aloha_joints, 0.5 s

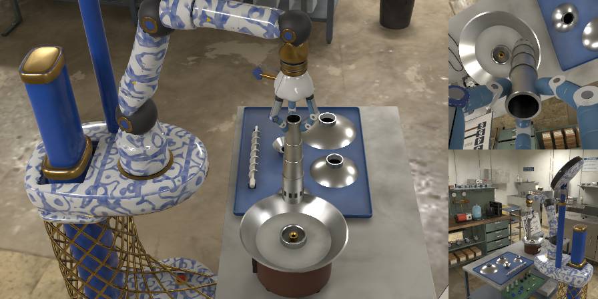R joints 25 15 6 77 -1 88 -55, 478 -154 1210, 0 0 -100, 81 58 0, 30, tips 0 -23 145, 20 12 145, -20 12 145. Torso joints 559. Base. Camera 480 -1330 2123, -11 76 -64, 99 9 -6
[0.439, 0.256, 0.106, 1.349, -0.022, 1.537, -0.954, 0.21, 0.000, -0.023, 0.145, 0.020, 0.012, 0.145, -0.020, 0.012, 0.145, 0.559, 0.000, 0.000, 0.000]

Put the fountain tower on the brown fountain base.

[0.497, 0.301, 0.079, 1.320, -0.018, 1.520, -1.039, 0.10, 0.000, -0.005, 0.136, -0.004, -0.002, 0.131, 0.003, -0.002, 0.131, 0.559, 0.000, 0.000, 0.000]
